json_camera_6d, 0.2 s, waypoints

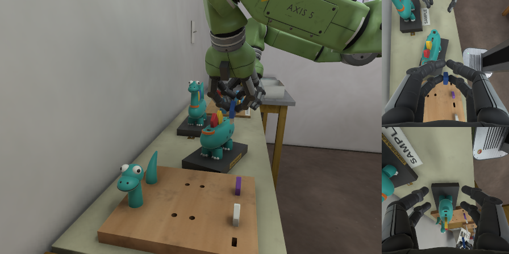R 168 -79 805, -21 98 -1, 85 18 -50, 64, tips 18 -40 146, 18 40 147, -18 40 147, -18 -40 146. L 97 -60 544, 20 60 77, 93 12 -34, 0, tips 18 8 145, 18 -7 144, -18 -10 146, -18 13 146. Base. Camera 299, 1 -95 -33
{"right": {"position": [0.168, -0.079, 0.805], "rotation": [0.485, 0.109, 0.868, 0.849, 0.180, -0.497], "gripper": 0.064, "thumb": [0.018, -0.040, 0.146], "index": [0.018, 0.040, 0.147], "middle": [-0.018, 0.040, 0.147], "ring": [-0.018, -0.040, 0.146]}, "left": {"position": [0.097, -0.060, 0.544], "rotation": [0.302, -0.788, 0.537, 0.931, 0.124, -0.342], "gripper": 0.000, "thumb": [0.018, 0.008, 0.145], "index": [0.018, -0.007, 0.144], "middle": [-0.018, -0.010, 0.146], "ring": [-0.018, 0.013, 0.146]}, "base": [0.000, 0.000, 0.000]}

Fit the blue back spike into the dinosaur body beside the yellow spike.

{"right": {"position": [0.168, -0.079, 0.804], "rotation": [0.484, 0.110, 0.868, 0.849, 0.180, -0.497], "gripper": 0.063, "thumb": [0.018, -0.040, 0.146], "index": [0.018, 0.040, 0.147], "middle": [-0.018, 0.040, 0.147], "ring": [-0.018, -0.040, 0.147]}, "left": {"position": [0.099, -0.088, 0.594], "rotation": [0.359, -0.783, 0.509, 0.902, 0.151, -0.404], "gripper": 0.000, "thumb": [0.018, 0.008, 0.145], "index": [0.018, -0.006, 0.144], "middle": [-0.018, -0.005, 0.144], "ring": [-0.018, 0.007, 0.144]}, "base": [0.000, 0.000, 0.000]}
